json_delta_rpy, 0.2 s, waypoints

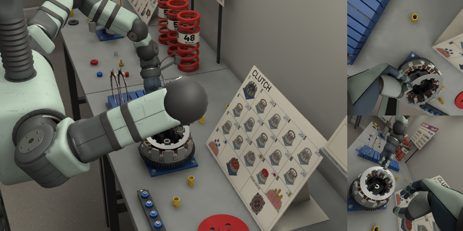R 453 51 193, -2 19 -98, 63 77 13, 30, tips 13 18 104, 20 60 105, 5 61 105, -8 34 56. L 447 225 128, -4 -93 -37, 1 -37 93, 0, tips 12 -36 103, 19 -43 106, 5 -44 105, -8 -36 47. Base. Camera 52 -1069 1054, 26 78 -57, 95 -32 -1

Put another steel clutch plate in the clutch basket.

{"right": {"position": {"x": -0.3, "y": 0.4, "z": 0.0}, "thumb": {"thumb_x": 0.1, "thumb_y": 0.3, "thumb_z": -0.1}, "index": {"index_x": 0.0, "index_y": 0.1, "index_z": 0.0}, "middle": {"middle_x": 0.0, "middle_y": 0.0, "middle_z": -0.2}, "ring": {"ring_x": 0.0, "ring_y": 0.8, "ring_z": -0.4}}, "left": {"position": {"x": -0.2, "y": -0.7, "z": -12.0}, "rotation": {"roll": 0.3, "pitch": 0.0, "yaw": 0.2}, "thumb": {"thumb_x": 5.1, "thumb_y": -29.3, "thumb_z": -17.2}, "index": {"index_x": -4.3, "index_y": 17.5, "index_z": -9.2}, "middle": {"middle_x": -1.9, "middle_y": 16.7, "middle_z": -10.8}, "ring": {"ring_x": 0.0, "ring_y": 0.0, "ring_z": -0.1}}}
